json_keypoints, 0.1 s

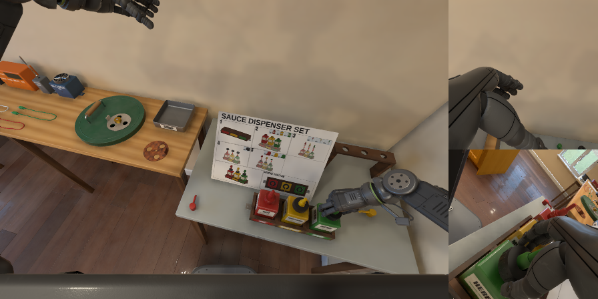R 315 -350 147, 0 0 -100, -1 100 0, 54, tips 13 6 105, 20 72 105, 5 73 105, -8 34 56, -18 33 50. L 560 142 611, 8 -81 -58, -99 -11 2, 81, tips 13 10 103, 18 -89 104, 3 -89 105, -11 -90 102, -24 -88 86. Base. Head 0 55. Camera 125 -1 768, 57 0 -82, 0 -100 0
{"right": {"points": [314.5, -350.2, 266.8, 315.1, -387.0, 146.7, 314.0, -313.0, 146.8], "thumb": [13.0, 5.9, 104.6], "index": [20.1, 72.3, 105.3], "middle": [5.0, 72.6, 105.3], "ring": [-8.3, 33.9, 55.6], "little": [-17.9, 32.9, 50.3]}, "left": {"points": [551.2, 239.4, 681.4, 510.2, 137.1, 612.3, 610.2, 147.9, 610.2], "thumb": [12.6, 10.3, 103.3], "index": [17.7, -89.0, 104.3], "middle": [3.3, -89.5, 105.3], "ring": [-10.6, -90.1, 102.1], "little": [-23.6, -87.9, 85.8]}, "base": [0.0, 0.0, 0.000], "head": [0.001, 0.960]}

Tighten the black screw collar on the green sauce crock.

{"right": {"points": [315.2, -350.4, 266.5, 315.6, -386.5, 146.5, 314.7, -314.0, 146.6], "thumb": [13.0, 7.9, 104.6], "index": [20.1, 70.2, 105.3], "middle": [4.9, 70.6, 105.3], "ring": [-8.3, 33.9, 55.2], "little": [-17.5, 32.9, 50.0]}, "left": {"points": [551.7, 239.3, 681.2, 510.7, 137.0, 612.1, 610.7, 147.8, 610.0]}}
